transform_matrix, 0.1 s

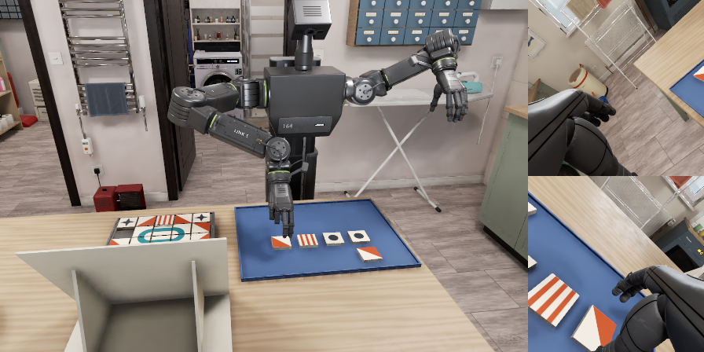R 541 -140 925, -1 0 -100, 100 -3 -1, 67, tips 12 -1 105, 20 79 105, 5 79 105, -8 34 55, -18 33 50. L 417 324 1187, 0 0 -100, -100 -1 0, 81, tips 13 10 103, 18 -89 104, 3 -90 105, -11 -90 102, -24 -88 86. Base. Camera 1355 -296 1475, -89 11 -44, 12 99 0
right matrix: 0.025 1.000 -0.011 0.541 1.000 -0.025 -0.004 -0.140 -0.004 -0.011 -1.000 0.925; gripper: 0.067; thumb: 0.012 -0.001 0.105; index: 0.020 0.079 0.105; middle: 0.005 0.079 0.105; ring: -0.008 0.034 0.055; little: -0.018 0.033 0.050
left matrix: 0.009 -1.000 -0.001 0.417 -1.000 -0.009 0.002 0.324 -0.002 0.001 -1.000 1.187; gripper: 0.081; thumb: 0.013 0.010 0.103; index: 0.018 -0.089 0.104; middle: 0.003 -0.090 0.105; ring: -0.011 -0.090 0.102; little: -0.024 -0.088 0.086
base: 0.000 0.000 0.000

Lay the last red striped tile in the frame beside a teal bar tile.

right matrix: 0.025 1.000 -0.007 0.543 1.000 -0.025 -0.001 -0.084 -0.001 -0.007 -1.000 0.909; gripper: 0.068; middle: 0.005 0.080 0.105; ring: -0.009 0.034 0.054
left matrix: 0.009 -1.000 -0.001 0.417 -1.000 -0.009 0.000 0.324 0.000 0.001 -1.000 1.187
